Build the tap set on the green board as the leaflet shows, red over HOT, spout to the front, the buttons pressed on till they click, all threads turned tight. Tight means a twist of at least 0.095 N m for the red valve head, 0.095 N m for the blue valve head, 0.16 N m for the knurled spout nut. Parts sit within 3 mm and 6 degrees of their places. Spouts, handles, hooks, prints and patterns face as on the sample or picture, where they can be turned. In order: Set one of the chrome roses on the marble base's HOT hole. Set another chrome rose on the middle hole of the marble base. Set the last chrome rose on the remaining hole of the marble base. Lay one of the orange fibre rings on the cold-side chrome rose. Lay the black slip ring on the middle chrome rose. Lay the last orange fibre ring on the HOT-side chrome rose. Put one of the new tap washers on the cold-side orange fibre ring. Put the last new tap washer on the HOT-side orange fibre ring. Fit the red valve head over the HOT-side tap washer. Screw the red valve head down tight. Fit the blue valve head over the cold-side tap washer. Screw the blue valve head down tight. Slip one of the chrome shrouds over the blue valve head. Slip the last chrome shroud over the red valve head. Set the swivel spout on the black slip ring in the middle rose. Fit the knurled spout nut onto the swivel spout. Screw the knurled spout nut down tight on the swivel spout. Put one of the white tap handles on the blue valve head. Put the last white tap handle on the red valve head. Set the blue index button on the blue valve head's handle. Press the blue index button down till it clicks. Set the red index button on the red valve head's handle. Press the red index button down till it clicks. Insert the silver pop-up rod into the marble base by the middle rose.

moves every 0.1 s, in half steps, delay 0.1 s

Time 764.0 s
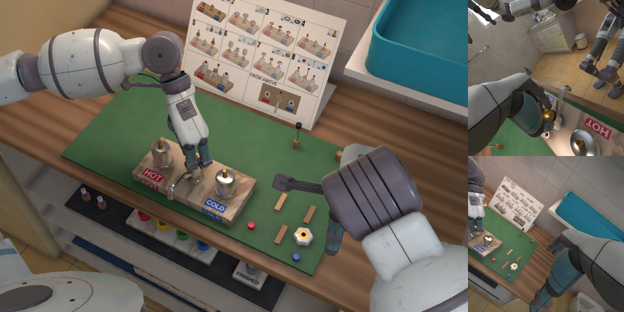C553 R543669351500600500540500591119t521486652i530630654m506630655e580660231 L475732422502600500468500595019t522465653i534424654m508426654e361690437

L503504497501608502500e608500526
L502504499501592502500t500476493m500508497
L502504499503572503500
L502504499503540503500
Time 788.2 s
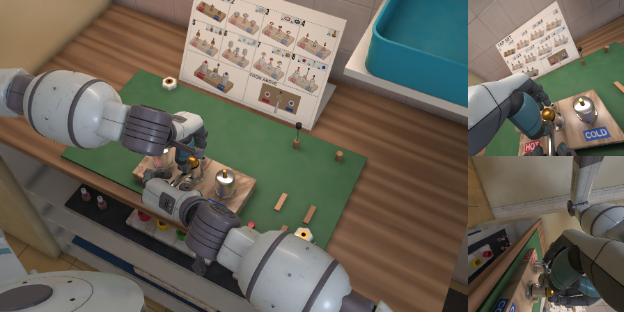C553 R466733404508565576406480527022t522537653i530579655m506580654e575700286 L475733423501600499481499402036t522471653i533414655m509414654e362687437

hold
L500498500501500502500
Lt500501500
Lt500497500i500504500m500504500
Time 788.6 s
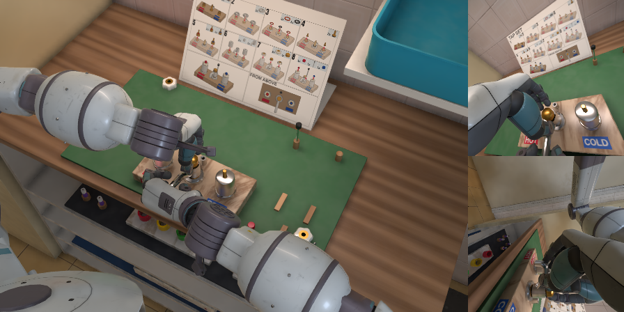C553 R465733404508565576406480527022t522537653i530579655m506580654e575700286 L475733423500600500486500401036t522471653i533414655m509414654e363687437

Lt500494500i500507500m500507500
L502500499500502500500t500490500i500510500m500510500
L502500499500504500500t500490500i500505500m500505500
L500500500500508500500t500503500i500505500m500505500
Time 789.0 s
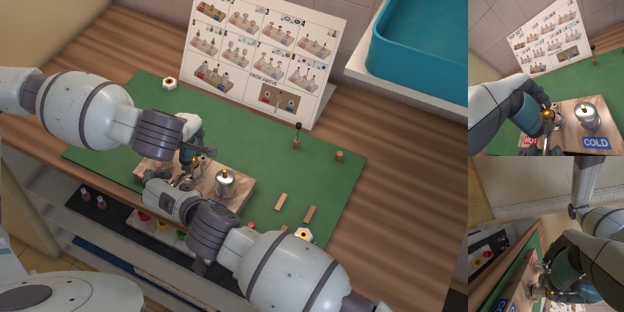C553 R466733404508565576406480527022t522537653i530579655m506580654e575700286 L475733422500600500485500401024t521466653i533422655m509422655e363687437

L500502503500516500500t501496499i500503499m500501499
L501502502500532500500t501487496i499507497m500505497
L500500500500552500500t502476493i498509496m500507496
L500500500499570498500i498509497m500508497
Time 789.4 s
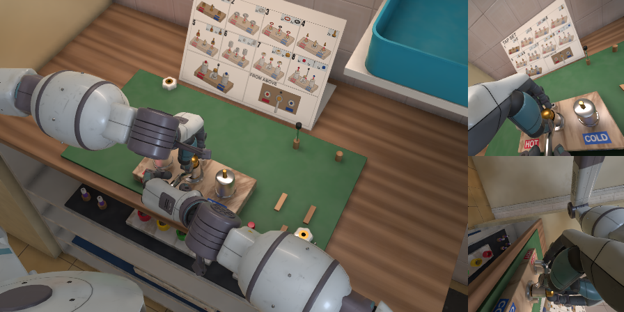C553 R466733404508565576406480527022t522537653i530579655m506580654e575700286 L475733422499600500468500405021t521465653i534423654m509423654e356688435

L500500500499586498500t503477493i499510497m499509496
L500498500500592497500
L503498500499588496500t501478494i498512497
L504498499499584496500t500479494m501508497
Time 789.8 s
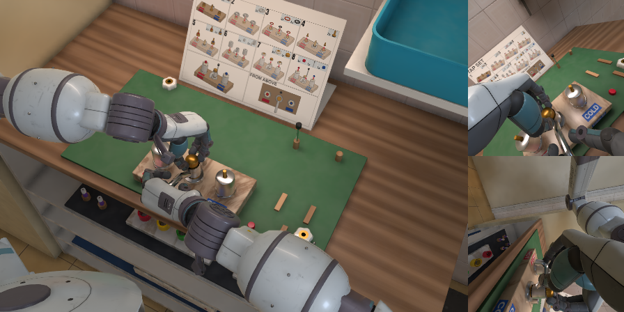C553 R465733404508565576406480527023t522537653i530581655m506580654e575700287 L474733423499600501420499440019t523463652i535422654m507425653e339689428

Ri500497499 L506496498497582497500
L506496495497582497500t498481494i497516495m502504498
Ri501496499 L506496495499580498500
Ri500499500 L505496496499562498500e513496510
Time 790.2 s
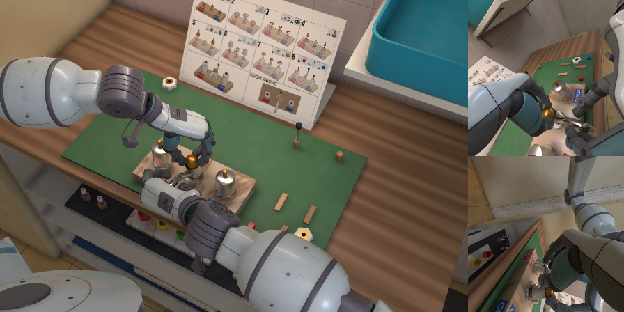C553 R466733404508565576406480528022t522537653i530579654m506580654e575700286 L475733423500600500400500495018t520462653i535422655m508427653e336690426

L503496497499542498500
Ri500501500 L502496496499530498500t504479494i497512496
L502496496498528501500
Ri500501500 L502496499498526501500
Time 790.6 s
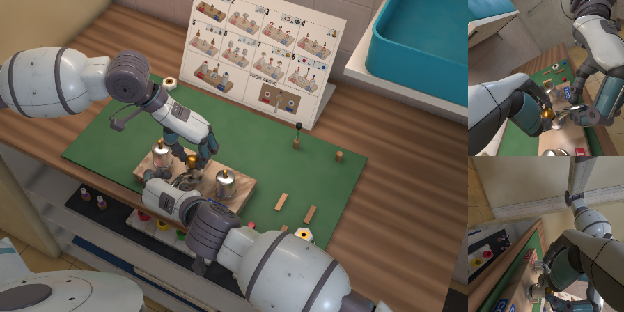C553 R466733404508565576406480527022t522537653i530578654m506580654e575700286 L475733423501600500403501526018t519463652i535423655m509426653e338689427

L502496496498526501500
L502496496500526500500
L502496496500528500500t505480493i496514495
L500496497500546503500e534496519
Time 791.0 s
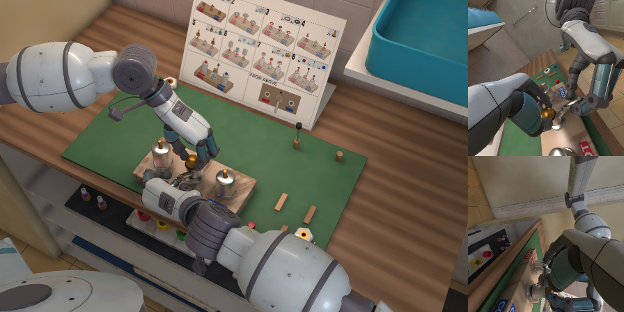C553 R466733404508565576406480527022t522537653i530579654m506580654e575700286 L475733423501600500410501544018t520463653i535423655m509426653e342690429

L500498497500574503500
L502498496501596502500
L502496496501606502500e604504540
L499496496501610502500
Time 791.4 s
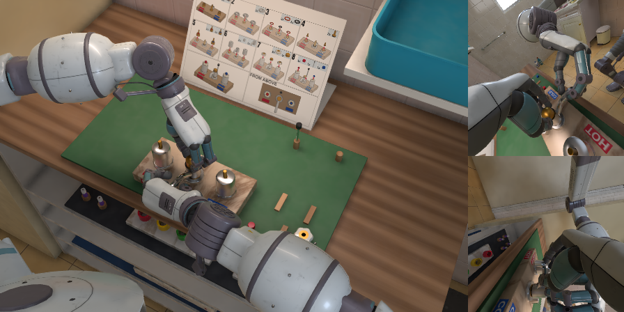C553 R466733404508565576406480528022t522537653i530579654m506580654e575700286 L476734423502600500447501585018t521463652i534422655m508426653e357690436

L499498496503612503500e615500531
L499496498501604504500
L497496500501586504500e588498517
L497498500503560503500
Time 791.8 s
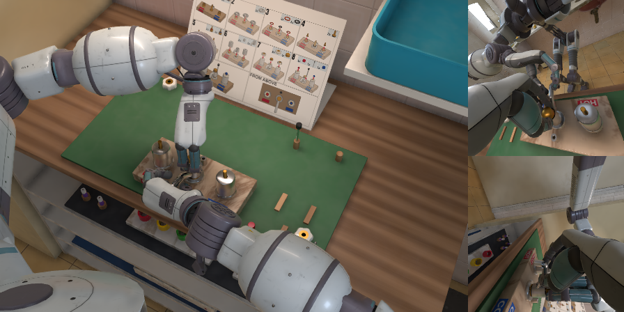C553 R466733404508565576406480528022t522537653i530579654m506580654e575700286 L476734422502600499520501598018t521462652i534422655m508426653e378691441

L497496500503530503500
Lt504482495m500503499
Lt504486497i497513496m500501500
Lt504483495i497514495m500502499
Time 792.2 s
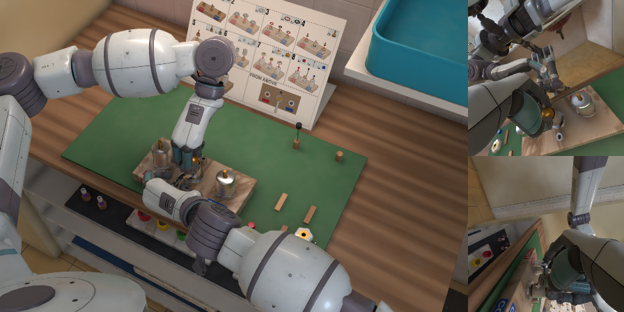C553 R466733404508565576406480527022t522537653i530579654m506580654e575700287 L476733422500600499539501592018t521463652i534422655m508426653e382691441

L500500500500500500500t504482495m501503499
Li498515495
hold
hold
L500500500500500500500
